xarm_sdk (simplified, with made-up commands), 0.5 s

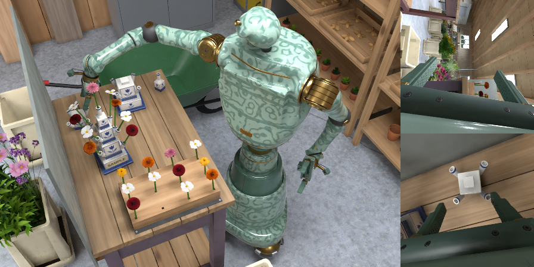R 422 -704 1012, 36 -21 -91, -58 -81 -4, 86. L 80 264 783, 97 15 17, -15 -13 98, 110. Base. Camera 1183 572 2330, -52 -41 -75, -60 80 -3
right.set_servo_cartesian([422.4, -704.0, 1011.8, -177.7, -24.5, -36.6])
right.set_gripper_position(664)
left.set_servo_cartesian([80.3, 263.7, 782.9, 80.0, -6.1, 99.6])
left.set_gripper_position(850)
base.move(0.0, 0.0, 0.0)

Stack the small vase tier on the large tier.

right.set_servo_cartesian([435.3, -717.0, 984.0, -178.9, -25.3, -41.5])
left.set_servo_cartesian([80.2, 264.0, 782.9, 80.0, -6.0, 99.6])
base.move(0.1, 0.0, 0.0)
